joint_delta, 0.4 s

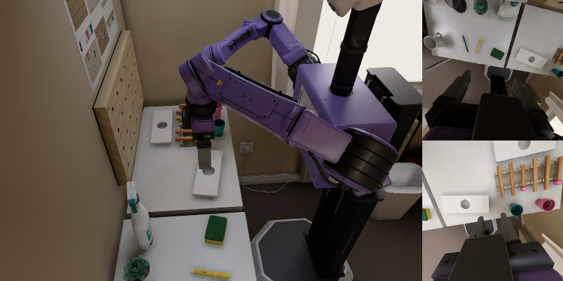R joints 143 72 45 128 -52 -97 79, 422 -282 995, 14 0 -99, 0 -100 0, 37. L joints 151 37 54 94 -6 -116 83, 458 185 1188, 0 0 -100, 0 -100 0, 94. Torso joints 725. Base. Camera 467 749 1723, -4 -74 -67, -100 7 -2

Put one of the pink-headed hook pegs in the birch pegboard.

R417614439451246654342500 B500500500
